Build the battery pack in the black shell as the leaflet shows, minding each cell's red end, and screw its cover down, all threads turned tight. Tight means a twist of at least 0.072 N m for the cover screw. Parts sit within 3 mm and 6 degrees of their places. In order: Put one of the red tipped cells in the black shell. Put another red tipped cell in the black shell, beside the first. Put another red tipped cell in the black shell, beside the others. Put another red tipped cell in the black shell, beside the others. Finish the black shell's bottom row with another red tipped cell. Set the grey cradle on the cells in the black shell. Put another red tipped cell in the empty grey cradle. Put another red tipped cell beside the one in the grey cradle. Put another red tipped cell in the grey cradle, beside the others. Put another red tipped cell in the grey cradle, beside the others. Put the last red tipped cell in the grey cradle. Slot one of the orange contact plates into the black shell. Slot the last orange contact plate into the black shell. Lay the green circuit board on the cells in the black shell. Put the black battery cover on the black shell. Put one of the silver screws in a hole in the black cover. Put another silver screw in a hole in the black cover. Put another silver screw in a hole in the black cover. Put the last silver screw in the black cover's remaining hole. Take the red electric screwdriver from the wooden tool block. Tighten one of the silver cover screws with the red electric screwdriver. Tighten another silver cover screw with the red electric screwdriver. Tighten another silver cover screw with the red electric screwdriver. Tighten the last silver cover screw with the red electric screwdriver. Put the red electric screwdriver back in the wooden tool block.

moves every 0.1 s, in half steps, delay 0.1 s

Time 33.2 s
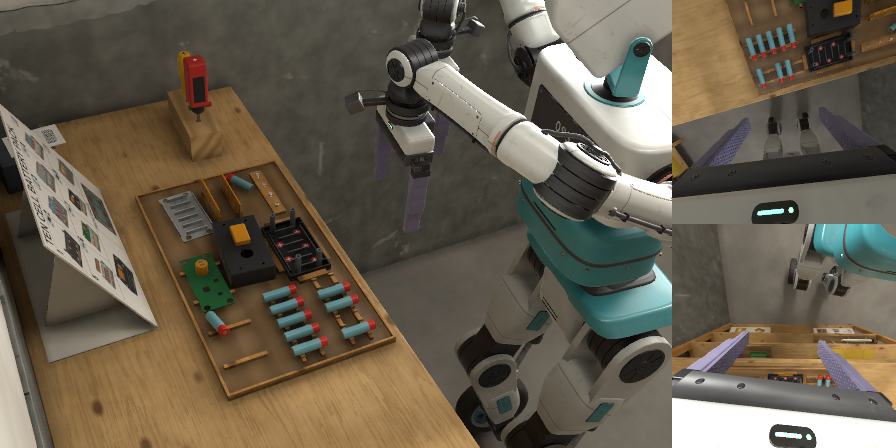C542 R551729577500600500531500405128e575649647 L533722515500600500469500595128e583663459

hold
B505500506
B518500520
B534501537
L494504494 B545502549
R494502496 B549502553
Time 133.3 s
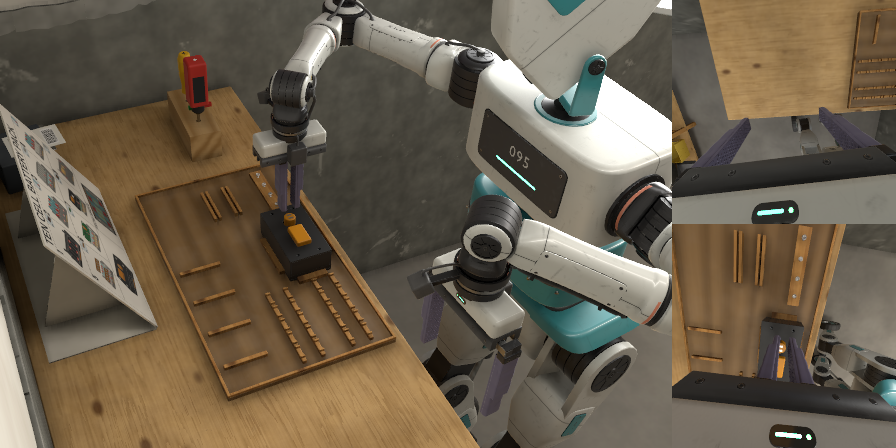C542 R487762557499600499590501543015e511700629 L550722426500600500450500586128e620672406

R468542590
R481550555
R491546522
R496526508
R500506500
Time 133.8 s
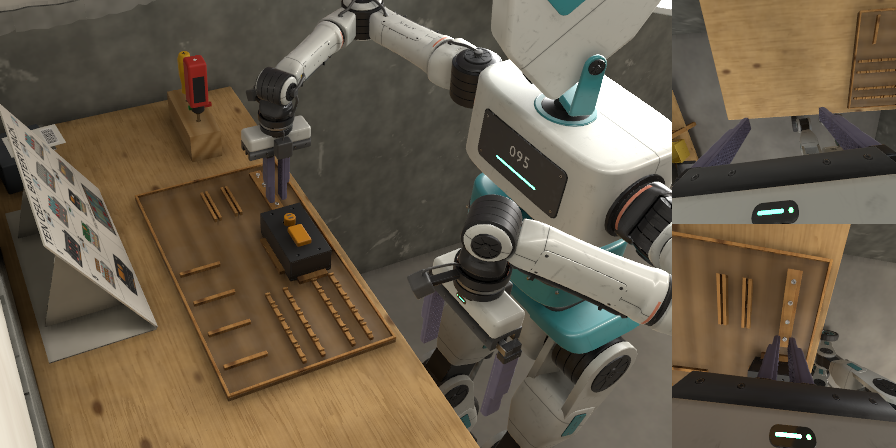C542 R480775577500600500590500543015e522702640 L550722426500600500450500586128e620672406

hold
hold
R502514499
R502528499
R502524499
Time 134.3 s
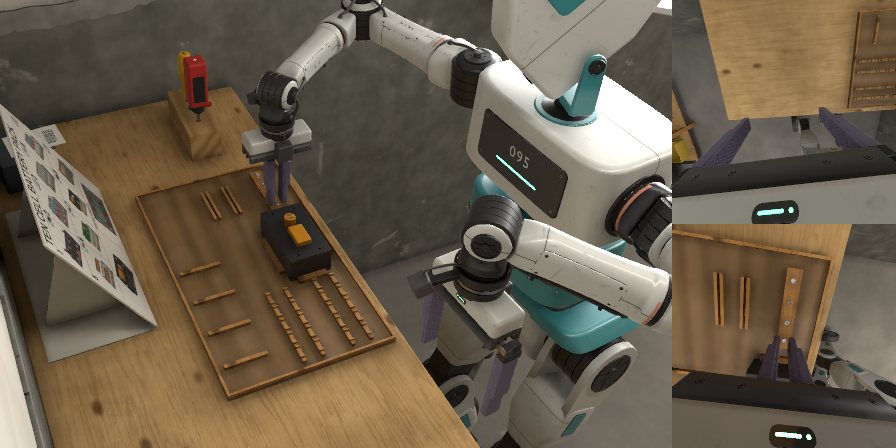C542 R480777577499600500590500543015e522702640 L550722426500600500450500586128e620672406

R500510500500500500491
R500502500
hold
hold
R500494500
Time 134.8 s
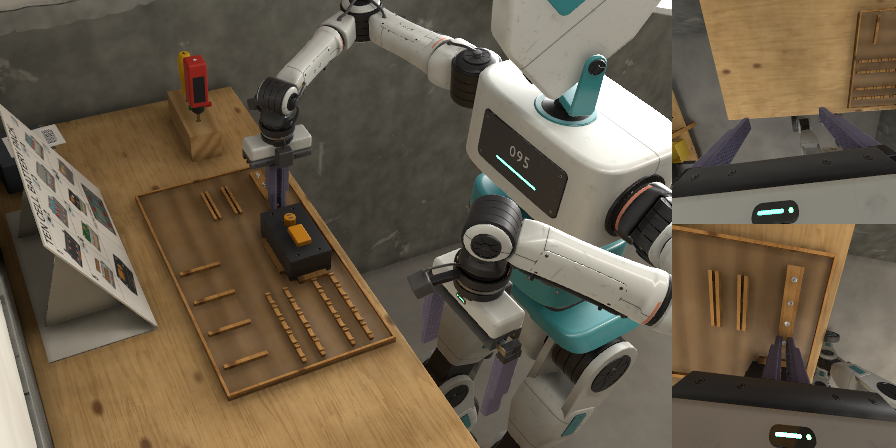C542 R480779577499600500590501543008e521703640 L550722426500600500450500586128e620672406

R502470499
R504442494
R515424471e488484489 Le500500500
R530422445
R542446420
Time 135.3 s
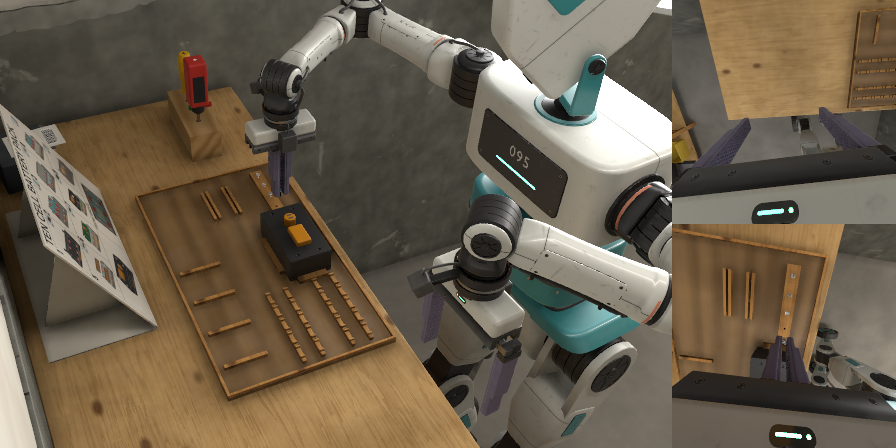C542 R483766573499600500590501543008e521701639 L550722426500600500450500586128e620672406

R554474401
R558488393
R556494394e445488420
R554498401e452484415
R548502413
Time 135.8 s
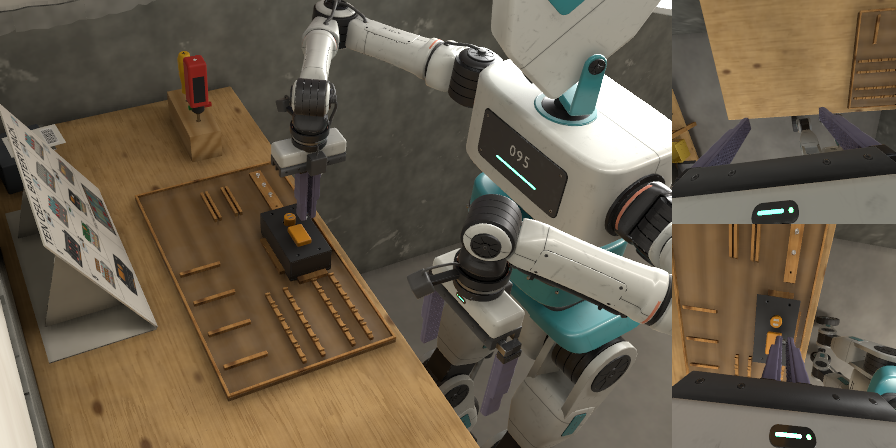C542 R496760548499600501590501543008e506698622 L550722426500600500450500586128e620672406

R529518443
R514532474
R504526492
hold
hold
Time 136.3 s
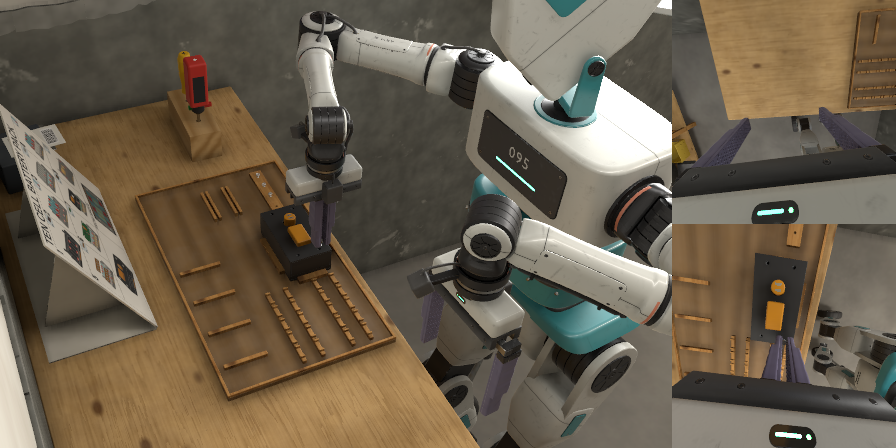C542 R503764534499600500590501543008e500698609 L550722426500600500450500586128e620672406

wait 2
R500504500
R499508498498500501500
R499508498
R500508500
R500508500
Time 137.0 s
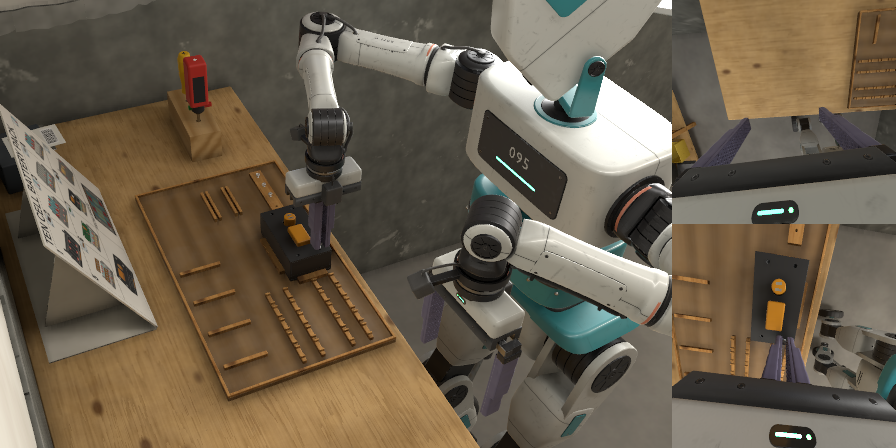C542 R503766534499600499590501543008e501699610 L550722426500600500450500586128e620672406

R500508500
R500508500
R500508500
hold
R500502500
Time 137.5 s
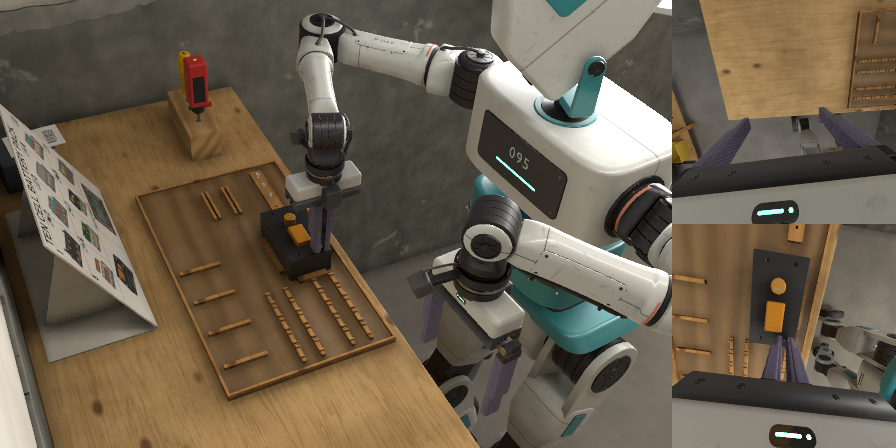C542 R503768534499600499590501543008e501700610 L550722426500600500450500586128e620672406

hold
hold
R500502500500500500507
hold
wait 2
R501486502
